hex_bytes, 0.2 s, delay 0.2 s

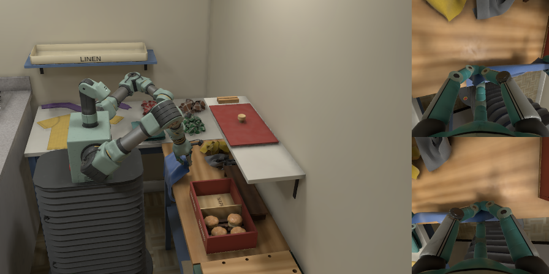R -41 1055 1639, 26 94 23, -46 33 -82, 0, tips 0 -5 148, 7 3 148, -7 6 149. L -88 1054 1842, 36 89 -26, 59 -44 -68, 0, tips 0 3 147, 5 -6 148, -9 -4 149. Base. Camera 1156, 2 49 87, 100 -4 0

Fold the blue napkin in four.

89E783849831843775C258008008008008008008008008008B38618467DA838808C35800800800800800800800800800800800800
